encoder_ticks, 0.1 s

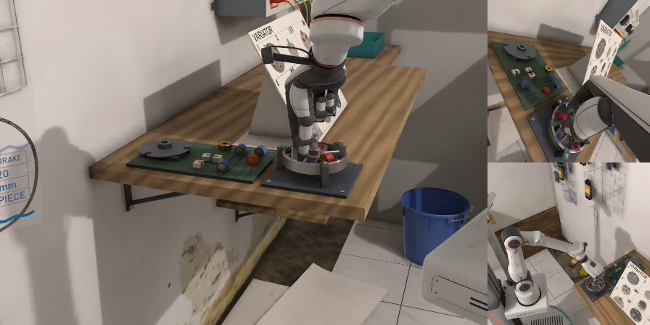R joints -12 -1 132 -63 41 81, 542 13 73, 0 1 -100, 78 -63 0, 8, tips 21 47 176, 22 88 178, 9 64 89, -15 61 79, -32 59 72. Torso joints 491. Base. Camera -137 880 473, 65 -67 -37, -72 -69 -1
1913,2042,3547,1330,2510,2970,8,21,47,176,22,88,178,9,64,89,-15,61,79,-32,59,72,491,0,0,2048

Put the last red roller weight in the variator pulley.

1917,2024,3541,1357,2520,2933,15,22,39,176,22,94,178,9,62,93,-15,59,84,-31,57,76,491,0,0,2048
